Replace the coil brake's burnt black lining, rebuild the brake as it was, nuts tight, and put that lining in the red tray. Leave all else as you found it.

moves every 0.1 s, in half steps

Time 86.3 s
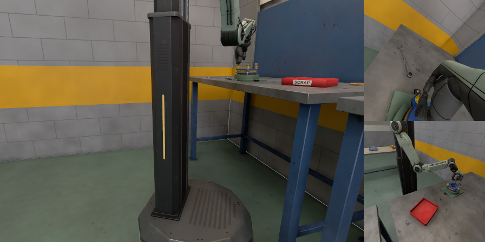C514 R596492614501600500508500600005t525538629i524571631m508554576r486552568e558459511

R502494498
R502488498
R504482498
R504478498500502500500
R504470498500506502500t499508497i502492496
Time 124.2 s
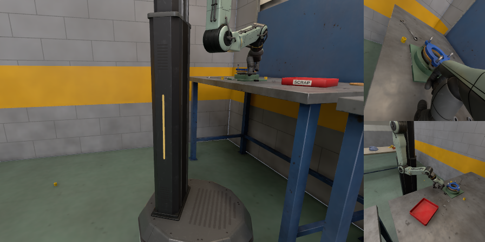C514 R599509559500600500529500596018t522531630i523582630m508553588r487548579e535470470

Rm500499502
Ri500499500
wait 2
R500488500
R500476500
R500470500500498500500
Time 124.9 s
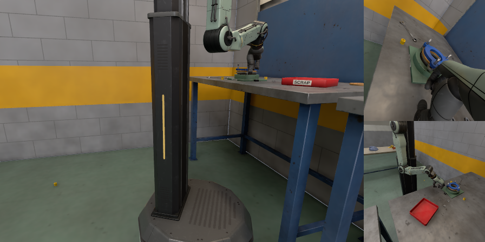C514 R599506559500600500529500596017t522531629i523581630m508553589r487548579e535470470

R498468500500494500500
R493464505500488500500
R485462510500482500500
R466466524500476500500
R448472538500470502500
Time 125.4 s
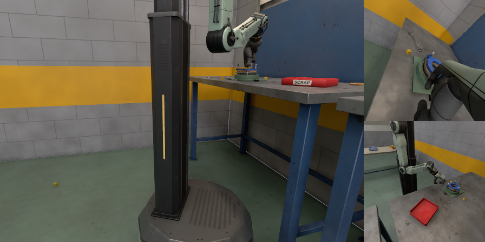C514 R595497562501600501516499599017t522531629i523581630m508553589r487548579e538470474

R435476546498468502500
R425480553500466500500
R420482555500466500500
R420482553500466502500
R422482555500466502500
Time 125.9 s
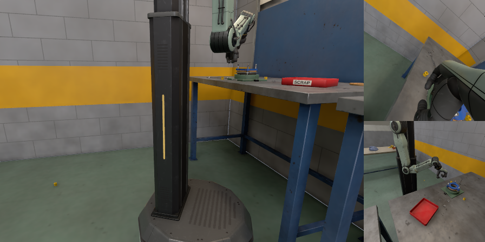C514 R572491577501600500480500598017t522531629i523581630m508553589r487548579e542469481

R420484555500464502500
R420484555500464502500
R420482555500466502500
R420482555502466502500
R420482555502466502500
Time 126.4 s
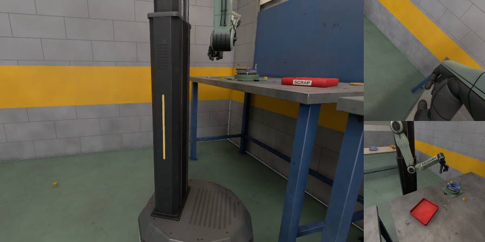C514 R550486593501600500449501586017t522531629i523581630m508553589r487548579e544467495

R422482555500466502500
R422482555500466502500
R422482557500466502500
R420482555500466502500
R421484553502466502500
